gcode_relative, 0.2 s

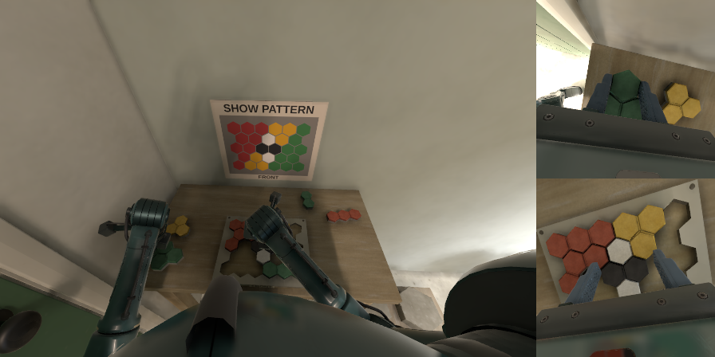R 419 -76 67, 39 -11 -91, -27 -96 0, 77. L 428 265 71, 10 39 -91, 97 -24 0, 39. Base. Head -11 44. Camera 110 -16 606, 71 -14 -69, -20 -98 0

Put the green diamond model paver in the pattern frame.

T1 G91 G1 X20.2 Y-23.2 Z1.5 A0.0 B-0.5 C-2.5 S50.3
T2 G91 G1 X-3.2 Y-24.0 Z2.7 A0.1 B-0.2 C-7.9 S30.6
